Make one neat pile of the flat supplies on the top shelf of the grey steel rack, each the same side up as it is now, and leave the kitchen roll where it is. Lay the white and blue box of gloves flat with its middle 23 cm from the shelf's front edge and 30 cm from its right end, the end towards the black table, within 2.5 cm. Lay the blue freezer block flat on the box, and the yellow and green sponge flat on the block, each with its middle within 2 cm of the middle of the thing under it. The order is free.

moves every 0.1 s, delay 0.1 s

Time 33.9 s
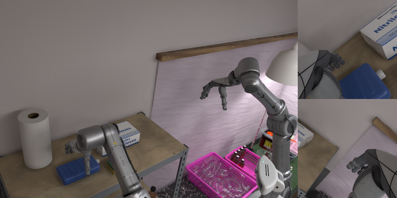C529 R592635505500600500438500578104t509490633i525612635m507613635r489613631e674645489 L453690448500600500561500421104t507525626i525372626m506372626r489372622e527688385

hold
hold
L503504500t501496501i500505503m500504503r500504503
L503510501t501493503i500508506m500507505r500507505
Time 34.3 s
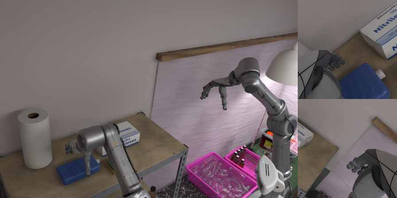C529 R592635505500600500437500578104t509490633i525612635m507613635r489613631e674645489 L453691447500600500561500421104t507525626i525372626m506372626r489372622e527689384

L503513500t501490505i500511507m500510507r500510507
L502513499t501491505i500506504m500505504r500506504
L502510499i500506503m500506503r500506503
L503506500t499506497m500501499
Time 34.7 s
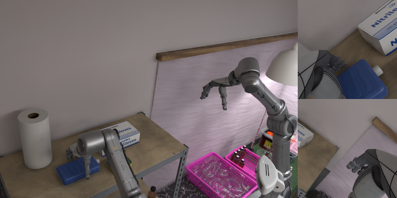C529 R592635505500600500438500578104t509490633i525612635m507613635r489613631e674645489 L453697448500600500561500421104t508515631i525382632m506381632r489381629e526692380

L503502500t498499499i500508502m500503499
Lt500498500i500501500m500502501
hold
Lt500498501
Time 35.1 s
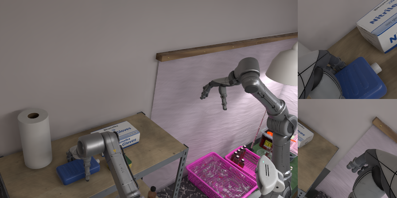C529 R592635505500600500437500578104t509490633i525612635m507613635r489613631e674645489 L453698448500600500561500421104t508515630i525389634m506384632r489384630e526692380

Li500499500m500500501r500501501
Lt500497502i500504502m500503502r500505502
Lt501494502i500508502m500506501r500508502
Lt501491502i500511502m500510501r500510501
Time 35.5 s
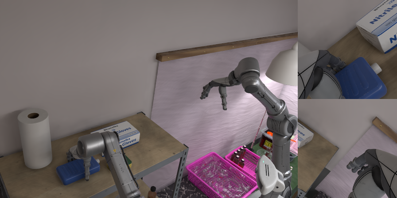C529 R592635505500600500437500578104t509490633i525612635m507613635r489613631e674645489 L453698448500600500561500421104t509511633i525389635m506387635r489388631e526692380

Lt502489501m500511500r500511500
Lt501494500i500498500m500505500r500504500
Lt501495500i500495500m500505500r500504500
Lt500494501i500503500m500501500r500501500
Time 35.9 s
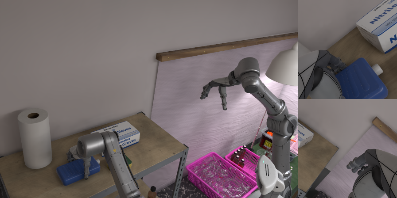C529 R592635505500600500437500578104t509490633i525612635m507613635r489613631e674645489 L453698448500600500561500421092t510502633i525393636m506396635r489396631e526692380

Lt500483502i499513501m500505500r500502500
Lt501472501i499519501m500508500r500504500
Lt501469500m500510500r500505501
L503495500t501470499i499515501m500511500r500506501
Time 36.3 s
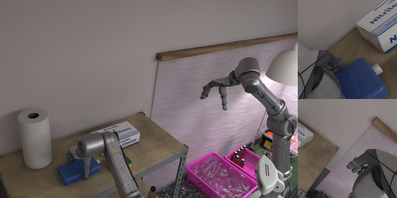C529 R592635505500600500437500578104t509490633i525612635m507613635r489613631e674645489 L453698448500600500561500421087t510500634i525397636m506396635r489396631e526692380

L503491499t501470499
L503485499t501470499r500505500
L503482500t500470499
L504482500t500470499
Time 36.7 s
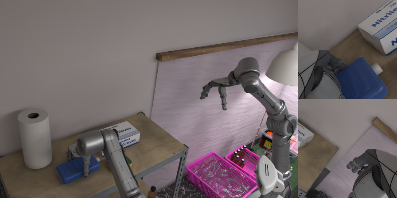C529 R592635505500600500437500578104t509490633i525612635m507613635r489613631e674645489 L452695447500600500561500421086t510500634i525397636m506397635r489397632e526691382

L504487500t500470499
L504493500t500470499
Lt500470499
L502497499t500470499i500515501
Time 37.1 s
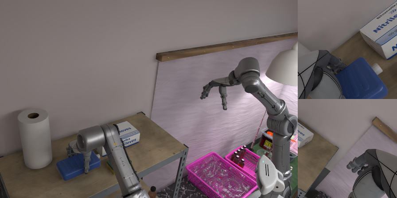C529 R593635505500600500437500578104t509490633i525612635m507613635r489613631e674645489 L453691448500600500561500421086t510500634i525397636m506397635r489397631e526689385

Lt500470499
Lt500470499
Lt500470499
Lt500470499
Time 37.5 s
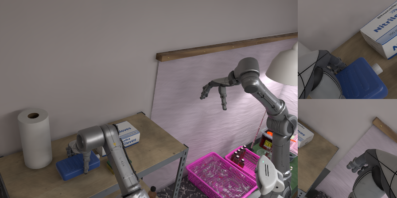C529 R592635505500600500437500578104t509490633i525612635m507613635r489613631e674645489 L453691448500600500561500421086t510500634i525397636m506397635r489397631e526689385

L504497500t500470499
Lt500470499
Lt500470499
Lt499470499
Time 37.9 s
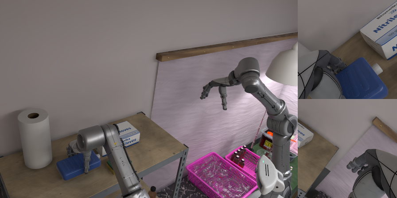C529 R592635505500600500437500578104t509490633i525612635m507613635r489613631e674645489 L453691448500600500561500421086t510500634i525397636m506397635r489397631e526689385

Lt499470499
L504497500t499470499
L504494500t499470499
L504488499t499470499
L505479501t499470499e506487518
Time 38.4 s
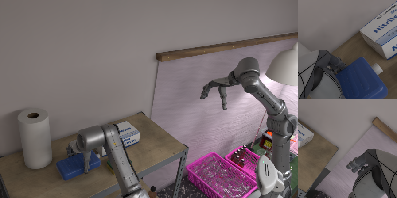C529 R592635505500600500437500578104t509490633i525612635m507613635r489613631e674645489 L453690448500600500561500421086t510500634i525397636m506397635r489397631e526689385

L507470503t499470499
L514468513t499470499
L523475528t499470499r500506500
L528484539t499470499m500510500
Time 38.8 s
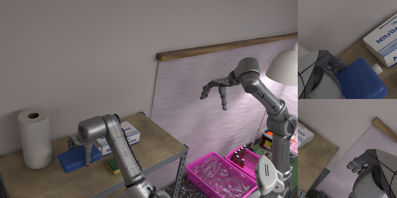C529 R592635504500600500437500578104t509490633i525612635m507613635r489613631e674645489 L455680450500600500561500421086t510500634i525397636m506397635r489397631e529682394

L530492542t499470499
L530497543500499500500t499470499e505494513
L530498542t499470499e505493514
L530498541t499470499e505495517
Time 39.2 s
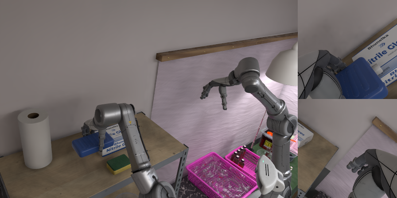C529 R592635505500600500437500578104t509490633i525612635m507613635r489613631e674645489 L467677471500600500562500422086t510500634i525397636m507397635r489397631e531678401

L530498541t499470499e505495520
L528497539t499470499e507494523
L526497536t499470499
L523498530t499470499
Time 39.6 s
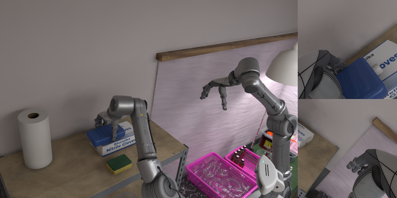C529 R592635505500600500437500578104t509490633i525612635m507613635r489613631e674645489 L477677489500600500562500422086t510500634i525397636m507397635r489397631e534675410

L519499525t499470499
L515502518t499470499
L510506511t499470499
L507508505t499471499
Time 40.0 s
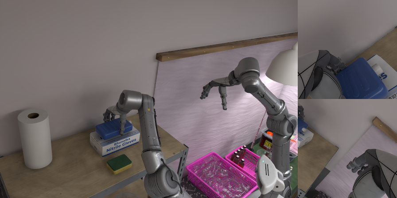C529 R593635505500600500437500578104t509490633i525612635m507613635r489613631e674645489 L483678499500600500562500422086t510500634i525397636m507397635r489397631e534675414

L504506501t499471499
L503502499t499470499
L503499500t499470499
L504498500t499471499
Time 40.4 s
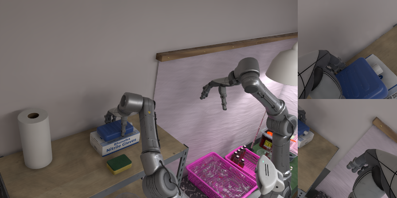C529 R592635504500600500437500578104t509490633i525612635m507613635r489613631e674645489 L484681500500600500562500422086t510500634i525398636m507397635r489397631e533676412

Lt499471499i499514501
Lt498471499
Lt498471499
Lt498472499
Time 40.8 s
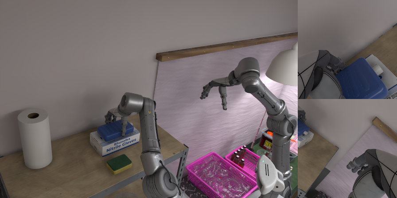C529 R593635505500600500438500578104t509490633i525612635m507613635r489613631e674645489 L485681501500600500562500422086t510500634i525398636m507397635r489397631e533676412

L501498498t498472499m500509500
Lt498472499i499513501
Lt498473500
Lt498474500
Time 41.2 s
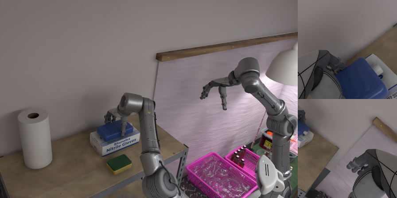C529 R592635505500600500437500578104t509490633i525612635m507613635r489613631e674645489 L484681500500600500562500422087t510500634i525398636m507397635r489397631e533676412

Lt498474500i499512501
L503499499t498481500i500509501m500506500r500504501
Lt499493500i500503500m500502500r500501500
Lt500501500i500499500m500499500r500499500
hold
Li500499500m500499500r500499500
Lt500500501i500499500m500499500r500499500
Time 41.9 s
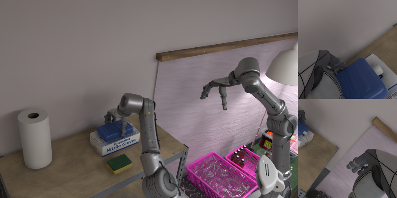C529 R593635505500600500437500578104t509490633i525612635m507613635r489613631e674645489 L484681500500600500562500422091t510503634i525396636m507396635r489396631e533676412

Lt500502500i500497500m500497500r500497500
Lt499506500i500497501m500493500r500492500
Lt499506499i500496500
Li500496499
hold
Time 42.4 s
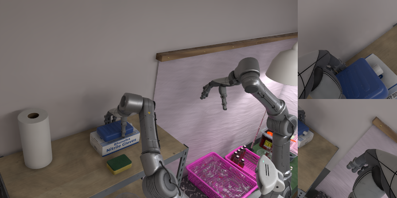C529 R592635505500600500437500578104t509490633i525612635m507613635r489613631e674645489 L484681500500600500562500422102t509509633i525392636m507389635r489388631e533676412

Li500496499
L503497499
L503492499i500495498
L503485498i500498499
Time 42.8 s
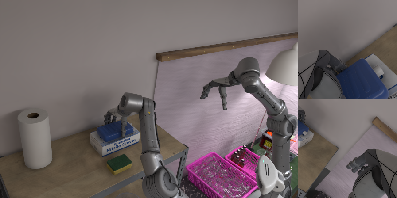C529 R592635505500600500437500578104t509490633i525612635m507613635r489613631e674645489 L484681500500600500562500422104t509509633i525389635m507389635r489388631e533676412

L505477494e511490512
L508471487i500498499e512488507
L513474471e506492486
L517483456i500496499e499498464
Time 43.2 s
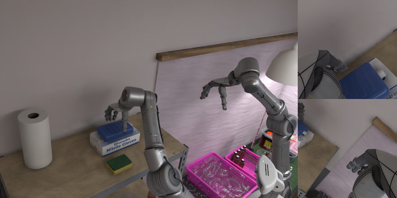C529 R592635505500600500437500578104t509490633i525612635m507613635r489613631e674645489 L486671496500600500562500422103t509509633i525393636m507388635r489388631e537673415

L517491447e495504453
L516498445e494509452
L512510449e492516452
L508521456e491522454
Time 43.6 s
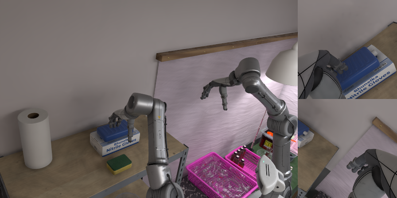C529 R593635504500600500437500578104t509490633i525612635m507613635r489613631e673645489 L493669474499600501562501422104t509509633i525389635m507388635r489388631e536674395

L504528466
L502531475
L501529485
L502524492
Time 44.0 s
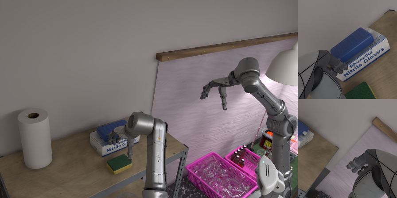C529 R592635505500600500438500578104t509490633i525612635m507613635r489613631e673645489 L494683460500600500562500422104t509509633i525388635m507388635r489388631e532686374

L503517497
L503510499
L502504499
hold
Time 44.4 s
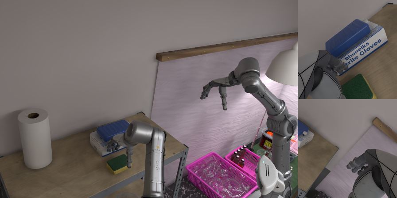C529 R593635505500600500437500578104t509490633i525612635m507613635r489613631e673645489 L494688459500600500562500422104t509509633i525388635m507388635r489388631e531689371

hold
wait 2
L503499500
L503499501
hold
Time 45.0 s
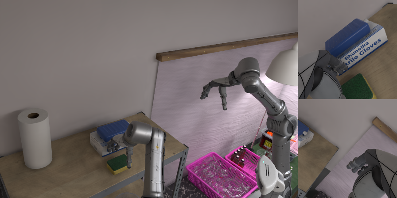C529 R592635505500600500437500578104t509490633i525612635m507613635r489613631e673645489 L494688459500600500562500422104t509509633i525388635m507388635r489388631e531689371

hold
hold
L502505499t501494501i500502500m500504500r500504500
L502512499500499500500t501493501i500506500m500507500r500508500
L502516499i500509500m500510500r500506500
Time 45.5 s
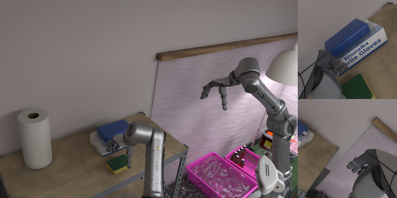C529 R593635505500600500437500578104t509490633i525612635m507613635r489613631e673645489 L494689460500600500562500422103t509508633i525389635m507389635r489388631e531690371

L502517500t501496500i500505500m500505500r500506500
L502514500t501497500i500504500m500504500r500505500
L502508500t501497500i500502500
Lt500497500i500503500m500502500
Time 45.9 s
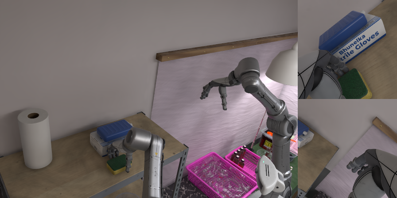C529 R592635505500600500437500578104t509490633i525612635m507613635r489613631e673645489 L494697460500600500563500422086t510500634i525398635m507398635r489398631e530694368

L503500500t500500499i500501500
Lt500499500i500501500
hold
L502499499t500498500i500502500m500502500r500502500
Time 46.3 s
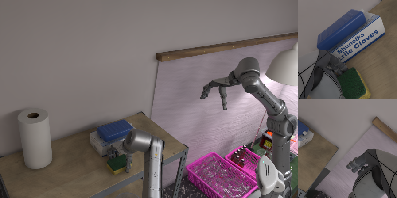C529 R593635505500600500437500578104t509490633i525612635m507613635r489613631e673645489 L494698460500600500563500422083t511499634i525400635m507399635r489399631e530694368

Lt501495500i500505500m500505500r500506500
Lt501492500i500508500m500508500r499509500
Lt502490500i500510500m500510500r499511500
Lt502489500i500511500m500511500r500511500
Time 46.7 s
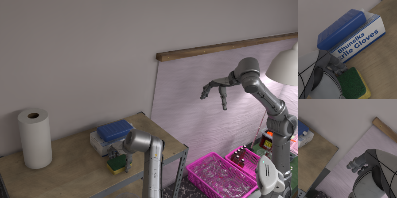C529 R592635505500600500437500578104t509490633i525612635m507613635r489613631e673645489 L494698460500600500563500422067t512491634i525408635m507407635r488408631e530694367

Lt500499500i500501500m500501500r500505500
Lt500494500i500503500m500501500r500505500
Lt501489499i500505499m500502499r500504500
L502498499t501487499i500508499m500504499
